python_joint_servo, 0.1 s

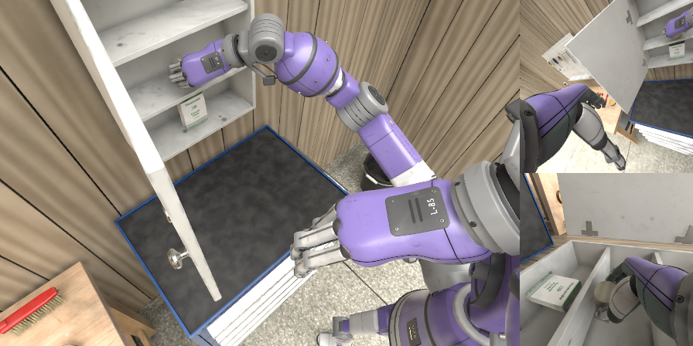R joints 126 57 -76 67 75 -66 -55, 599 -458 1444, 58 -59 -56, 71 70 0, 40, tips 15 19 124, 21 73 125, 4 74 125, -12 68 122. L joints 164 11 -78 66 -71 115 -118, 291 -6 1579, 0 0 -100, -100 0 0, 96, tips 15 12 123, 21 -106 124, 4 -106 125, -13 -107 122. Torso joints 527. Camera 387 125 1909, 4 -56 -82, -100 -8 0
right.servo_j([2.195, 0.998, -1.324, 1.171, 1.311, -1.146, -0.966])
right.gripper.move(0.040)
right.move_thumb(0.015, 0.019, 0.124)
right.move_index(0.021, 0.073, 0.125)
right.move_middle(0.004, 0.074, 0.125)
right.move_ring(-0.012, 0.068, 0.122)
left.servo_j([2.861, 0.189, -1.356, 1.148, -1.247, 2.013, -2.058])
left.gripper.move(0.096)
left.move_thumb(0.015, 0.012, 0.123)
left.move_index(0.021, -0.106, 0.124)
left.move_middle(0.004, -0.106, 0.125)
left.move_ring(-0.013, -0.107, 0.122)
torso.move(0.527)

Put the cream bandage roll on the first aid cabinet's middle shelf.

right.servo_j([2.177, 0.975, -1.318, 1.096, 1.322, -1.115, -1.022])
right.gripper.move(0.025)
right.move_thumb(0.016, 0.031, 0.122)
right.move_index(0.021, 0.065, 0.124)
right.move_middle(0.004, 0.069, 0.124)
left.servo_j([2.861, 0.189, -1.355, 1.149, -1.247, 2.013, -2.057])
